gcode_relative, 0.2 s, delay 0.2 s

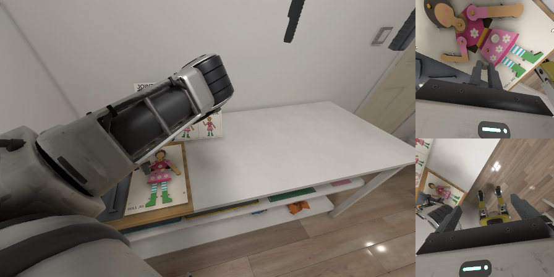R 404 3 1285, 0 0 -100, 0 -100 0, 110. L 306 418 847, 0 1 -100, -53 -85 0, 15. Base. Head 29 41. Camera 114 41 1308, 66 37 -65, 49 -87 0

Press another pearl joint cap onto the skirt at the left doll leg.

T2 G91 G1 X2.5 Y-2.2 Z-5.4 A0.0 B0.0 C0.0 S7.9
